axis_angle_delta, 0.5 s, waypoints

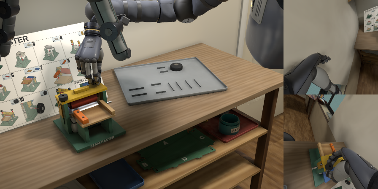R 561 -201 151, -1 0 -100, 9 100 0, 20, tips 14 29 124, 24 64 125, 7 64 125, -10 40 64, -21 40 58. L 398 464 514, 0 0 -100, -100 0 0, 96, tips 15 12 123, 21 -106 124, 4 -106 125, -13 -107 122, -28 -104 102. Base. Camera 282 738 619, 12 -87 -48, -99 -12 -4

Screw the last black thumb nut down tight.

right position: -0.1 0.0 0.0; rotation: 0.00 0.00 -1.00 56.8; gripper: 0.5; thumb: 0.3 1.5 -0.4; index: -0.2 -1.0 -0.3; middle: 0.0 -0.7 -0.2; ring: 0.0 0.0 -0.4; little: 0.0 0.0 -0.3
left position: 0.0 0.0 0.0; rotation: 0.73 -0.67 0.14 0.1
base: 0.0 0.0 0.0
